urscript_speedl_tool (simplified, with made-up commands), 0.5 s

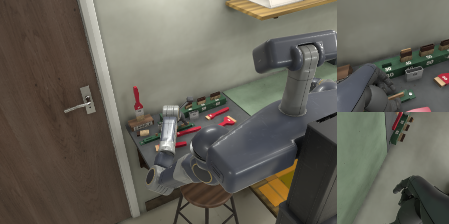R 616 822 1271, 14 35 93, -99 1 14, 49, tips 15 3 124, 15 90 126, 6 44 74, -10 41 66, -21 39 60. L 16 917 1132, 45 87 21, 43 0 -91, 7, tips 15 -31 124, 15 -63 125, 7 -44 74, -10 -40 66, -21 -39 59. Base. Camera 959, -4 60 80, 100 7 0

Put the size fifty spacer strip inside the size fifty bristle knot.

right: speedl(in_tool([0.000, 0.000, 0.000, 0.00, 0.00, 0.00]), a=5)
right: rq_move(124)
right: set_thumb([0.000, 0.000, 0.000])
right: set_index([0.000, 0.000, 0.000])
right: set_middle([0.000, 0.000, 0.000])
right: set_ring([0.000, 0.000, 0.000])
right: set_little([0.000, 0.000, 0.000])
left: speedl(in_tool([-0.008, 0.000, 0.012, 0.01, 0.00, 0.00]), a=5)
left: rq_move(255)
left: set_thumb([0.000, -0.009, 0.000])
left: set_index([0.003, 0.016, 0.000])
left: set_middle([0.000, 0.000, 0.000])
left: set_ring([0.000, 0.000, 0.000])
left: set_little([0.000, 0.000, 0.000])
set_base([0.000, 0.000, 0.000])
